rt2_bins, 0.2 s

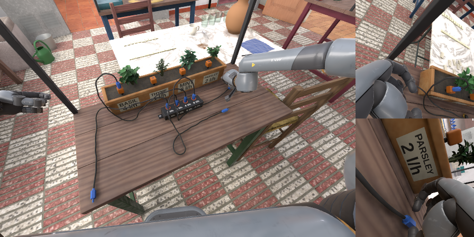R 696 -344 814, 33 -45 -83, 91 38 16, 13, tips 17 25 108, 26 67 109, 6 44 75, -13 40 66. L 467 350 1006, 17 -91 -38, -71 -38 60, 13, tips 17 -26 108, 26 -67 108, 6 -44 75, -13 -40 66. Base. Camera 124 -7 1330, 59 -6 -80, -10 -100 0

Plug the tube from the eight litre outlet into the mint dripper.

0 129 127 121 128 128 128 219 128 128 128 128 128 128 128 128 128 128 128 128 128 128 128 128 128 128 219 128 128 128 128 128 128 128 128 128 128 128 128 128 128 128
